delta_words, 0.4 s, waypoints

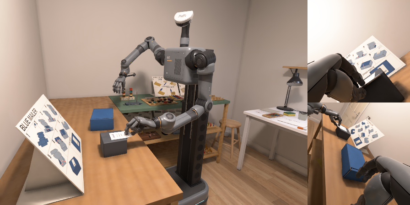R -265 278 1396, -5 98 -17, -25 -17 -95, 64, tips 17 7 124, 27 87 125, 6 87 125, -16 87 121. L -112 371 799, -69 66 -29, 60 75 26, 4, tips 17 -37 124, 24 -57 125, 6 -58 125, -13 -40 66. Base. Camera 452, 1 25 97, 100 -4 0

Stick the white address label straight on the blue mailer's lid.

R right 0 open 1t500500500i500500500m500499500r500500500 L down 3 near 1 tipaway 0 close 4t501494498i500506498m500506498r500499496 B500500500
